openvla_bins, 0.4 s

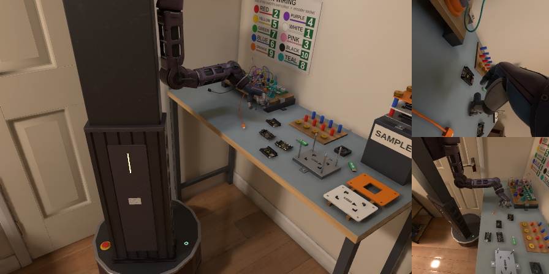R 222 -111 1292, 13 99 -3, 99 -13 1, 11, tips 14 23 91, 14 56 92, 5 36 62, -8 33 55, -18 33 50. Base. Camera 1446, 1 -85 -53

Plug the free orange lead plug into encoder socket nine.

89 151 113 88 155 167 34 128 128 128 128 128 128 128 128 128 128 128 128 128 128 128 128 128 128
